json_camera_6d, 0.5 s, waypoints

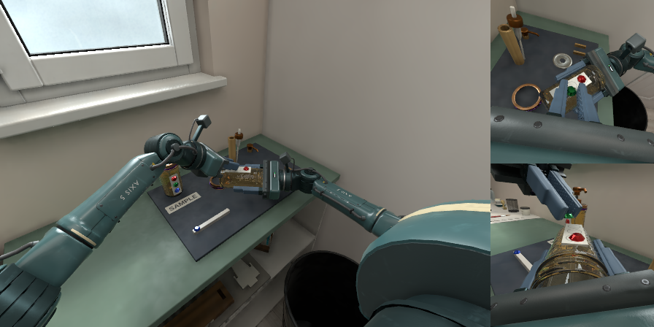R -20 45 640, -100 -3 8, 7 -80 60, 65. L -38 2 595, 61 15 78, 66 44 -61, 16. Base. Head -31 36. Camera 501, 0 -81 -59
{"right": {"position": [-0.020, 0.045, 0.640], "rotation": [-0.041, -0.605, -0.795, 0.071, -0.796, 0.601], "gripper": 0.065}, "left": {"position": [-0.038, 0.002, 0.595], "rotation": [0.433, -0.885, -0.170, 0.661, 0.440, -0.608], "gripper": 0.016}, "base": [0.000, 0.000, 0.000], "head": [-0.540, 0.626]}

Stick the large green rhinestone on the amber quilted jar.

{"right": {"position": [-0.020, 0.045, 0.640], "rotation": [-0.040, -0.605, -0.795, 0.071, -0.796, 0.601], "gripper": 0.058}, "left": {"position": [-0.027, 0.005, 0.608], "rotation": [0.433, -0.885, -0.170, 0.660, 0.440, -0.610], "gripper": 0.000}, "base": [0.000, 0.000, 0.000], "head": [-0.540, 0.626]}
